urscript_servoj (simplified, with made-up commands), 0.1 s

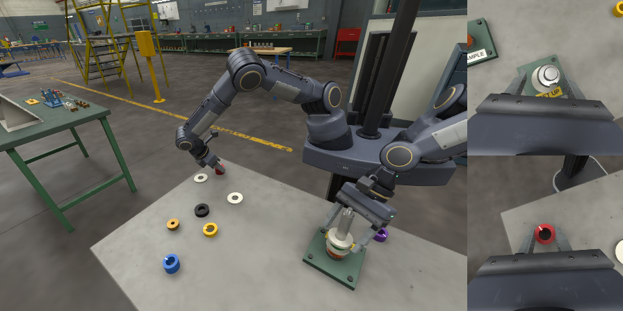R joints 30 54 -46 78 10 70 -34, 237 -557 29, -47 27 -84, 50 87 0, 40. L joints -7 59 32 106 76 -33 73, 478 -94 94, 41 -35 -84, -64 -77 0, 75. Torso joints 526. Base. Camera 874 -189 561, -76 -35 -55, -38 92 -6
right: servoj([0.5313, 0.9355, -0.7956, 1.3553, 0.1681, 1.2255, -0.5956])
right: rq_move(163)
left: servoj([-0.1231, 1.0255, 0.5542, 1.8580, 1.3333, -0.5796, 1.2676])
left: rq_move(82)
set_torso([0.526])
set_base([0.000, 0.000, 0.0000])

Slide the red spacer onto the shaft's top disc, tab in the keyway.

right: servoj([0.5136, 0.9112, -0.8026, 1.3714, 0.1590, 1.2355, -0.5917])
right: rq_move(186)
left: servoj([-0.1165, 1.0080, 0.5586, 1.8945, 1.3095, -0.5837, 1.3010])
set_base([0.000, 0.000, 0.0001])
